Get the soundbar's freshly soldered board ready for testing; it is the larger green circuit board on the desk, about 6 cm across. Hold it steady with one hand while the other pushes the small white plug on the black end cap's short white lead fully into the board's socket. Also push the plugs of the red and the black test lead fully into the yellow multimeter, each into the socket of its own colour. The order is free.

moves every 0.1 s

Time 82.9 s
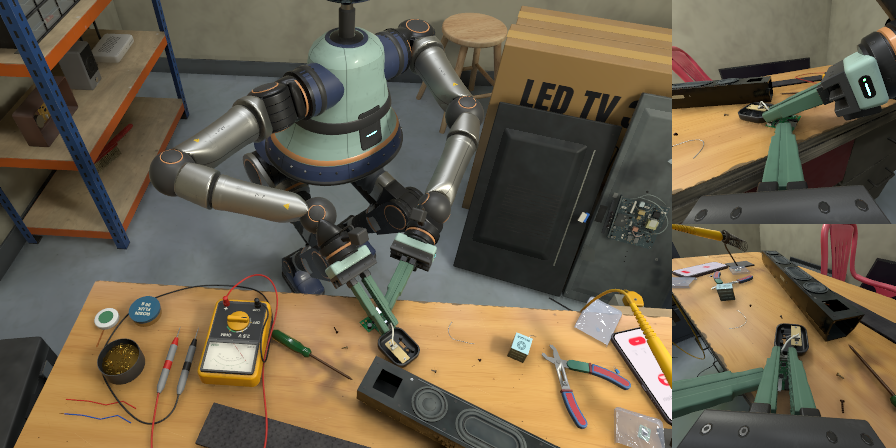C548 R524696365553548430421500439011e424660427 L524697377455521413411500546000e575675495

hold
hold
R500503500 L500504500
L500505500
L500506500
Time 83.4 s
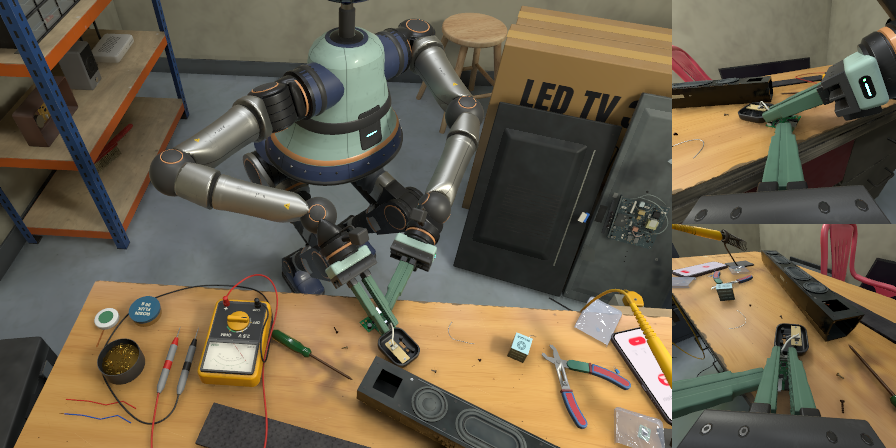C548 R524696365553548430420500439011e424659427 L524697377455521413411500546000e575675495

L500507500
hold
hold
R500502500501500500510
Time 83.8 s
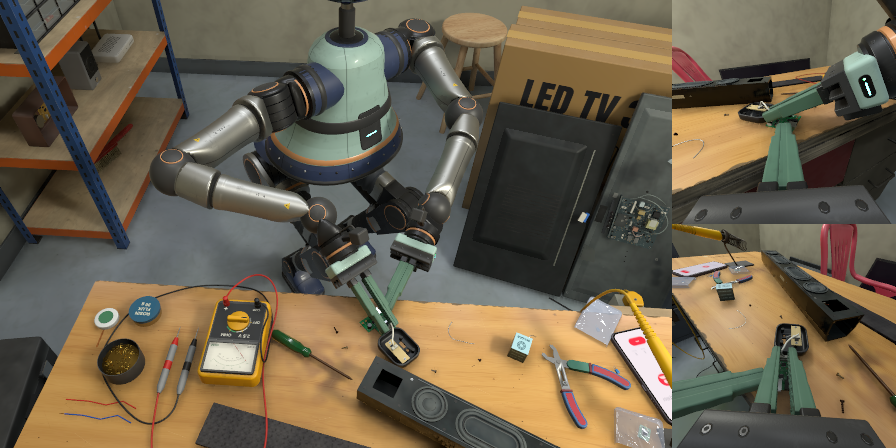C548 R524696365553548430420500439011e424659427 L524697377455520413411500546000e575675495

R500502500501500500504
hold
hold
hold
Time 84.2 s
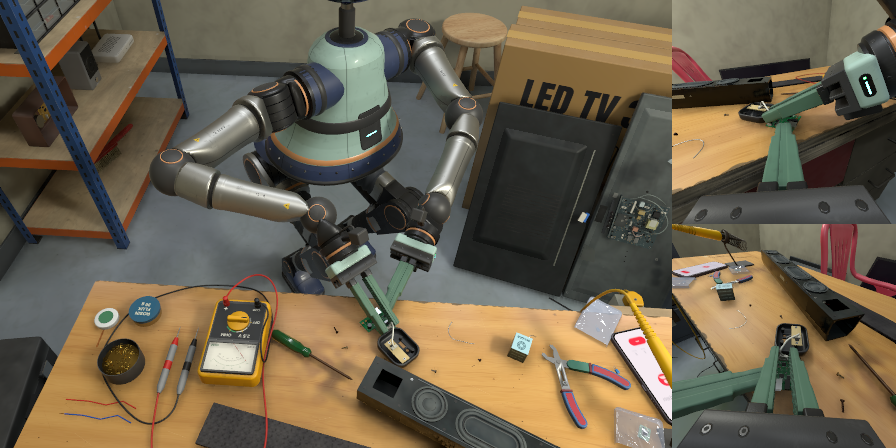C548 R524696365553548430420500439015e424659427 L524697377455520413411500546000e575676495

hold
R500501500
R500500499
R500499499499500500500
hold
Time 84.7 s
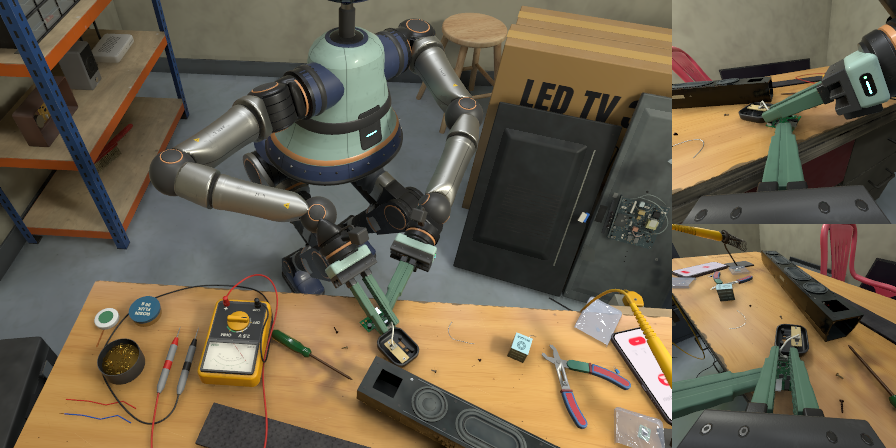C548 R524695365553548430420500439015e424659427 L524697377455520413411500546000e575676495

R501500499
R501500499
hold
hold
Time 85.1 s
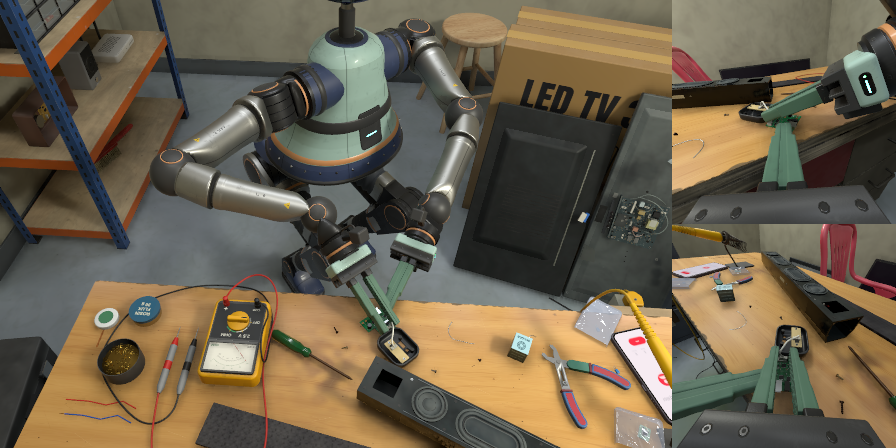C548 R524695365553548430420500439015e424659427 L524697377455520413411500546000e575676495

R500501499500500500485
hold
R499501499
hold
hold
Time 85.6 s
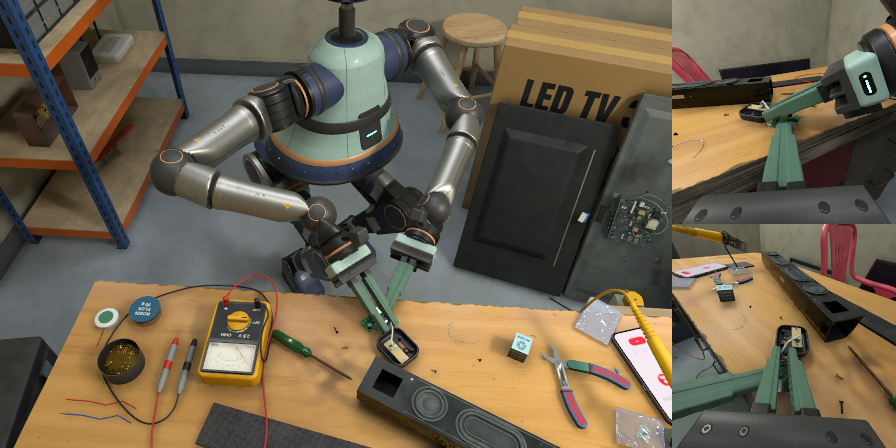C548 R524695365553548430421500439010e424659427 L524697377455520413411500546000e575676495

hold
R500500500
R500499500
hold
R500499500
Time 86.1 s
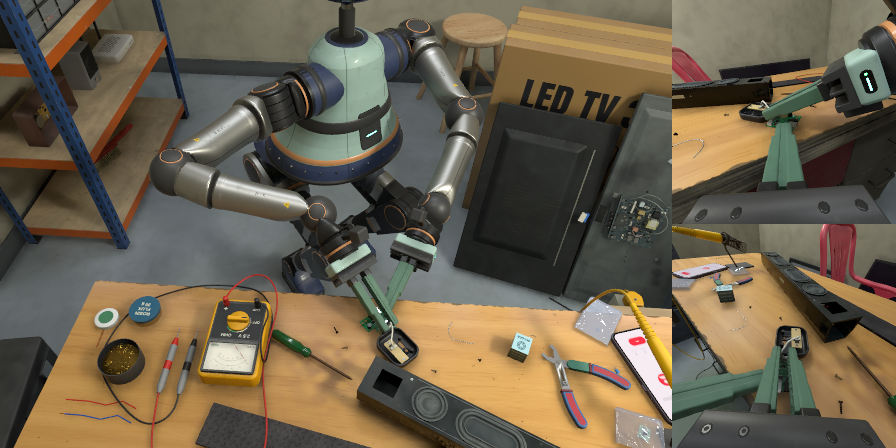C548 R524695365553548430420500440010e424659427 L524697377455520413411500546000e575676495

hold
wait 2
R501501499
hold
hold
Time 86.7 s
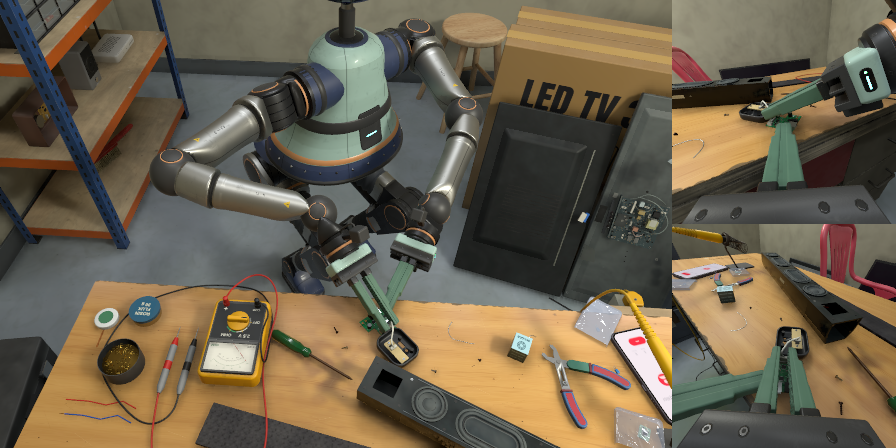C548 R524694365553548430420500439010e424659427 L524697377455520413411500546000e575676495

R500502500
hold
R500502499
R500502499
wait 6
R499502499
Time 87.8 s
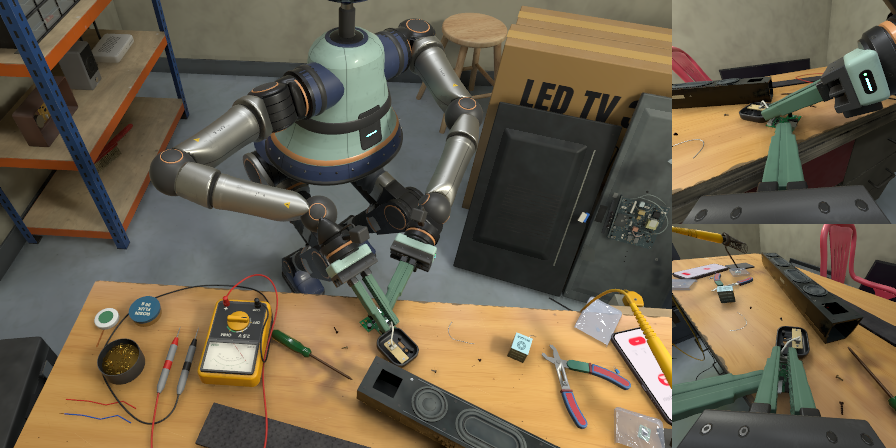C548 R524695365553547430420500439010e424659427 L524697377455520413411500546000e575676495

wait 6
R500501499
hold
hold
hold
R499501500
R499502501
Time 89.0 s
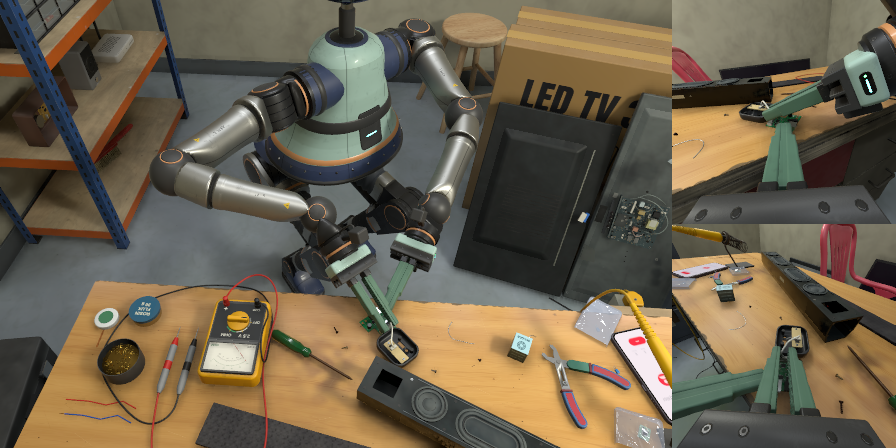C548 R524695365553547430420500439010e424659427 L524697377455520413411500546000e575676495

hold
R500504501
R499505501502500501500
R499506502
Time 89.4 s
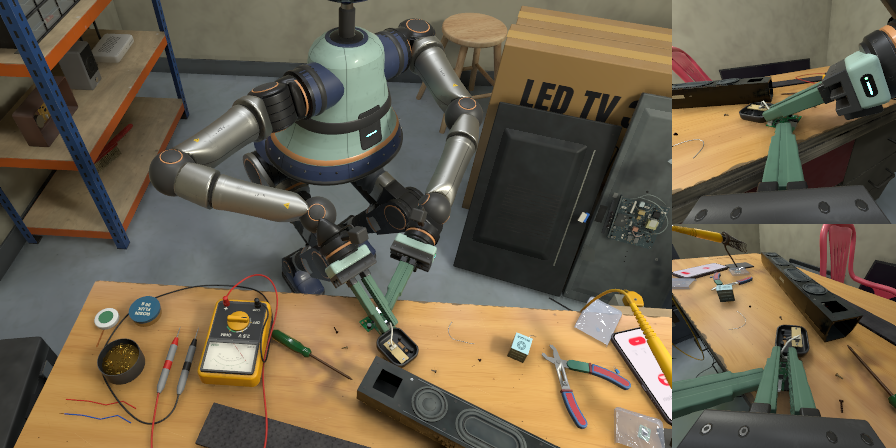C548 R524695365553547430420500439010e424660427 L524697377455520413411500546000e575676495

R499508502
R499509502502500502500
R499510502503500502500
R499512502504500502500
